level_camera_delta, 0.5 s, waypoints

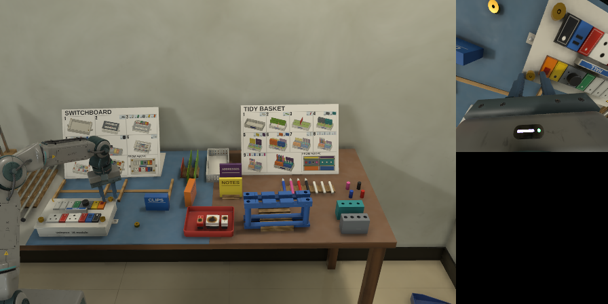R -480 992 1256, 1 100 0, -90 1 -44, 32. Base. Camera 1064, -1 54 84, 100 2 0

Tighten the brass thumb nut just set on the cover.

R501498499499358500500 B500500500
